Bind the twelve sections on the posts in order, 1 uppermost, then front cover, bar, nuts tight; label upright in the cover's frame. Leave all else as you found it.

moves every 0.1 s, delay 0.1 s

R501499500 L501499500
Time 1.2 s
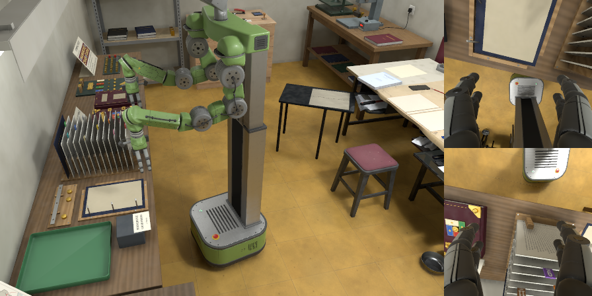C536 R375746689500600500541500409126t518426647i518574647m482574647r482426647e446711701 L400766586500600500458500591126t518574647i518426647m482426647r482574647e474718605

R501495497499501502500
R500488492498502506500
R499481485497504511500
R498475478495505514500
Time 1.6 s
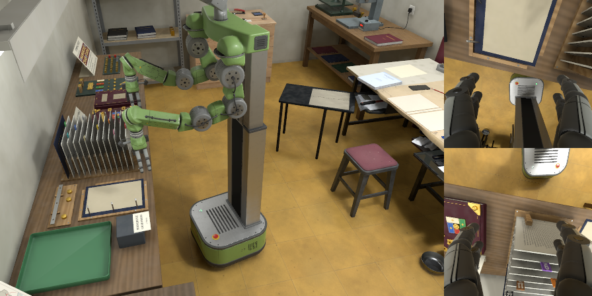C536 R374743687494600498540501408126t518426647i518574647m482574647r482426647e446712700 L400765586500600500458500591126t518574647i518426647m482426647r482574647e473718605

R498472472494506515500
R496470466494506516500e500512493 Le499499500
R494471461494506517500 L501500500
R493472456494506517500e498506488
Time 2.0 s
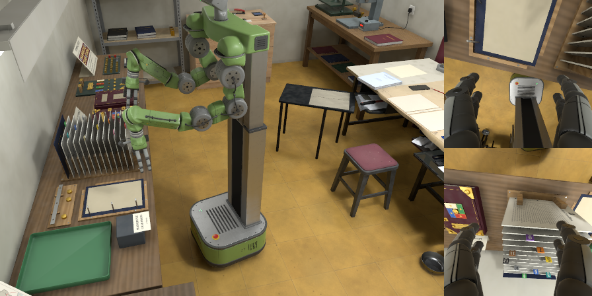C536 R371731674472596492531502405126t518426647i518574647m482574647r482426647e448717698 L400765586500600500458500591126t518574647i518426647m482426647r482574647e473718605

R493475456494506515500e499501487
R494479458495505513500
R495484465496503510500
R496489474497502508500
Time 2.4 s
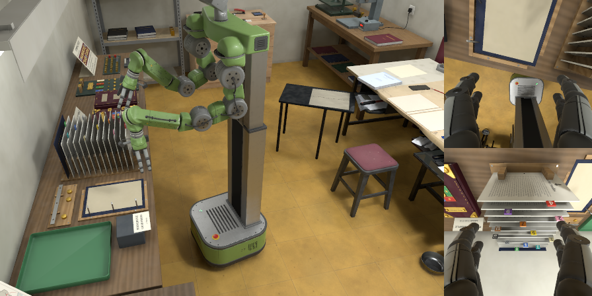C536 R367721655451586489523501403126t518426647i518574647m482574647r482426647e446719691 L400765586500600500458500591126t518574647i518426647m482426647r482574647e474718605

R498494485
R500497494499501502500
hold
hold
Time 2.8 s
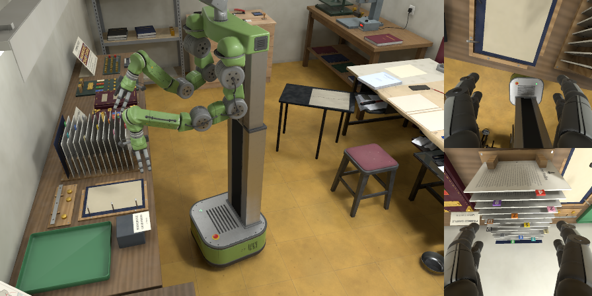C536 R366719650447584489521500402126t518426647i518574647m482574647r482426647e445720689 L400766586500600500458500591126t518574647i518426647m482426647r482574647e474718605

R501500501
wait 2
R501500501
hold
R502499501
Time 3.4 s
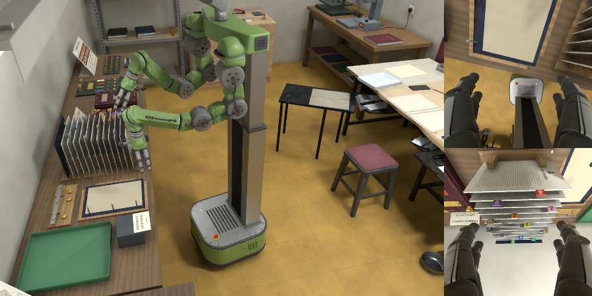C536 R366719650447584488521500402126t518426647i518574647m482574647r482426647e445720689 L400766586500600500458500591126t518574647i518426647m482426647r482574647e474718605

hold
hold
R496499504503497502500t500506500i500494500m500494500r500506500 L500500492497501502500
R487499511507493506500t500512500i500489500m500489500r500511500 L498501479493502504500
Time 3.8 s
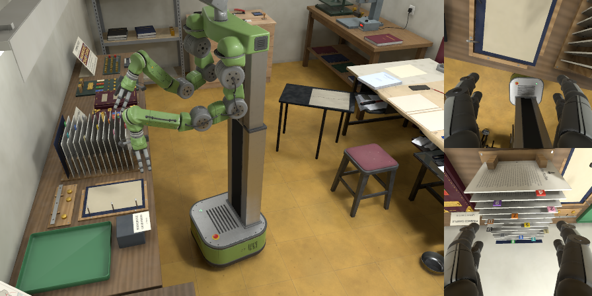C536 R366719651447584489522500402126t518426647i518573647m482573647r482427647e445720689 L400766586500600500459500591126t518574647i518426647m482426647r482574647e474718605

R478497518512489510500t500511500i500489500m500489500r500511500 L496501464488503505500
R472495522517486513500t500509499i500489499m500489499r500511499 L495499451484503507500
R468492524520485515500t500506500i500489500m500489500r500511500 L496498444480504508500
R467489525521484516500t500505500i500489500m500489500r500511500 L498496440478504507500
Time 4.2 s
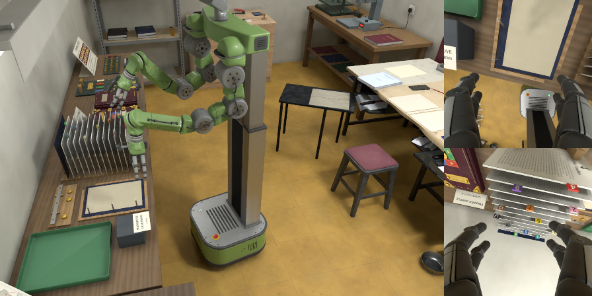C536 R356718658437577495536523410102t518440647i518559647m482559647r482441647e444722690 L398766569491598482462513591126t518574647i518426647m482426647r482574647e475720604

R468486526523485517500t500505500i500488500m500488500r500512500 L500493438477505507500
R468484525524485518500t500507500i500489500m500489500r500511500 L502489438476505506500
R470481523524486518500t500508500i500489500m500489500r500511500 L505487440475505505500
R472478522524488517500t500509500i500488500m500488500r500512500 L507484440473505504500
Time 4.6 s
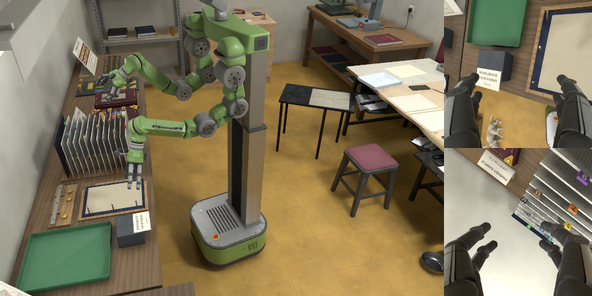C536 R339711670419559502544563437078t518449647i518544647m482544647r482456647e443725693 L397762539480584449466542584126t518574647i518426647m482426647r482574647e479726601

R474476521525489517500t500509500i500488500m500488500r500512500 L509482441472505503500
R476475519525490518500t500509500i500488500m500488500r500512500 L512479442471506502500
R479473518526491518500t500508500i500488500m500488500r500512500 L514476445470507500500
R482471516526492518500t500511500i500488500m500488500r500512500 L516474448469507498500
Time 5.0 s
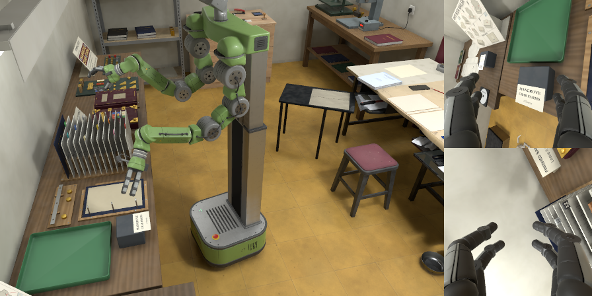C536 R330702677408540506535587466056t518459647i518531647m482531647r482469647e442727694 L400754517473562426470568567126t518574647i518426647m482426647r482574647e483729601

R484469515527493518500t500512500i500487500m500487500r500513500 L516473454468508496500
R487469513527494518500t500512500i500487500m500487500r500513500 L516475461468509495500
R490468510527496518500t500512500i500494500m500494500r500506500 L514477470469511493500
R493467509526497518500t500513500i500495500m500495500r500505500 L512480478471512491500
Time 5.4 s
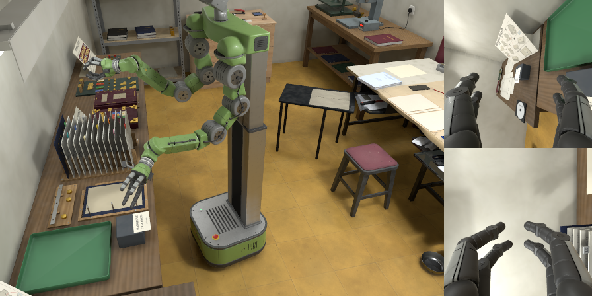C536 R323689683401513507514599506027t518473647i518516647m482516647r482484647e442729696 L406743498466527410481592535126t518574647i518426647m482426647r482574647e488734600

R496466506527498518500 L509484486472513489500
R499467504527499518500t500508497i500485495m500485495r500515495 L506490493473514488500
R502466501526500518500t500502500i500499500m500499500r500501500 L503497500474516486500
R504467499526501519500t500506498i500493497m500493497r500507497 L500503506476517485500
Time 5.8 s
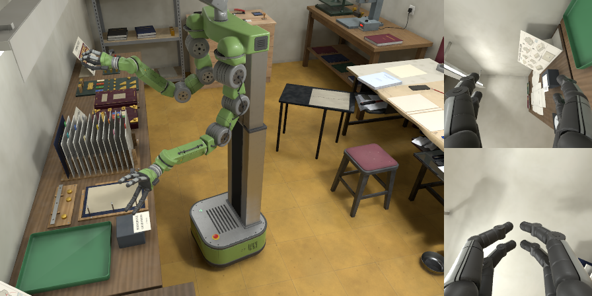C536 R321674685401486505489589544006t518486645i518508645m482508645r482492645e442730697 L408737493451499413500600498126t518574647i518426647m482426647r482574647e494738601

R507468496526501519500t500501502i500506502m500506502r500494502 L498510510479518484500
R510469493526502519500t500500501 L496514512480519483500
R514469489526502520500 L493514511481520483500
R516471486525503520500e505494502 L489513507482520483500
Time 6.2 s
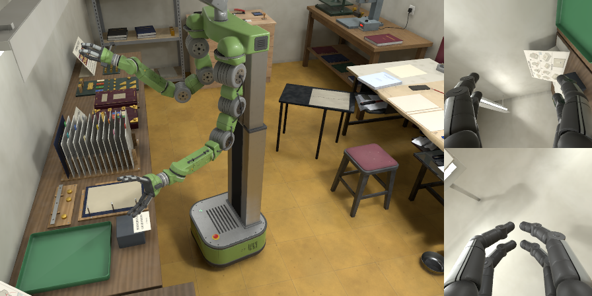C536 R324660682408460497471561574008t518487647i518511646m482512647r482488647e442731698 L406741497428489431519592466126t518574647i518426647m482426647r482574647e498745602

R519473484524503521500e509487503 L488512501483520482500e496496489
R522475481524503521500e510483503 L488512496484520481500e495496485
R525477478524504522500e506489502 L490513489485521479500e488488462
R526478473524504522500e500496500 L494512483486521478500
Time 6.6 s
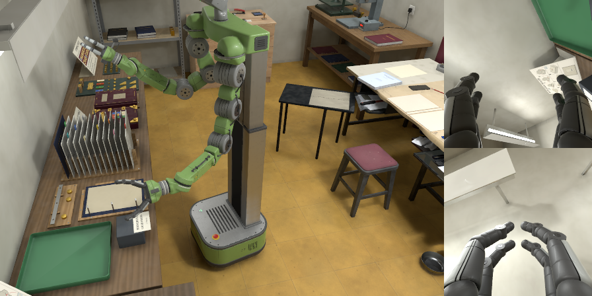C536 R333647673425437480463516591010t518487647i518513647m482513647r482487647e446725699 L400748497409499459528571436126t518574647i518426647m482426647r482574647e494744590

R527480472523504523500 L501509476488520477500
R528484470522504523500 L508508471489518475500
R530485470522504523500 L517502466490517474500
R531487468522504524500 L526498463492516473500
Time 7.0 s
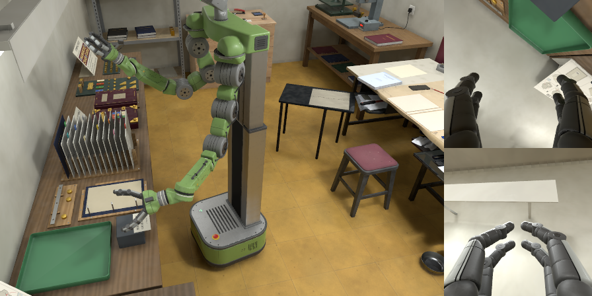C536 R344641661443426464469479593010t518487647i518513647m482513647r482487647e445726699 L401752487404522480529551419126t518574647i518426647m482426647r482574647e491736574

R532490467521505524500 L537491463494514472500
R532493466521505524500 L545486464495512472500
R532496465521504525500e491497496 L550481467496511472500
R531500465521504525500e491495496 L552477472498509474500
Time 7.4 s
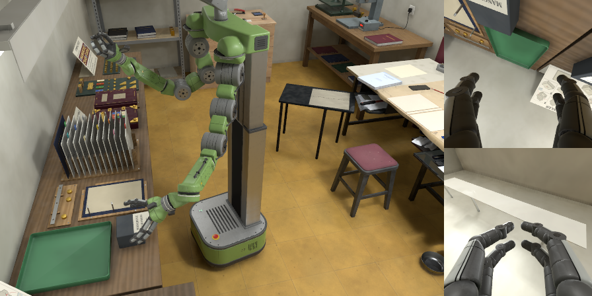C536 R359637643468426441492440580010t518487647i518513647m482513647r482487647e441726697 L420749470420560496528531409126t518574647i518426647m482426647r482574647e490712548

R530504465520504525500e491496495 L553473477499507476500
R530507464520503525500 L554472481500505478500
R529510465520503525500 L554469485500505479500
R528512465520503526500 L554468489501504480500
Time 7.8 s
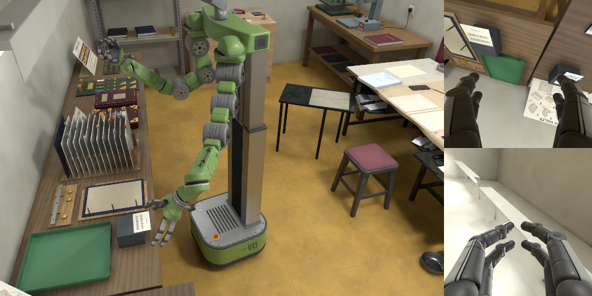C536 R370640629486436425517424562010t518487647i518513647m482513647r482487647e439725696 L441740461439579501528522407126t518574647i518426647m482426647r482574647e493696538

R527516466520502526500 L550468494501503482500
R525518467520502525500 L545471498501503484500
R522520469520502525500e492489491 L537475500501502487500e503480495
R520522471520501526500 L527480502501501491500
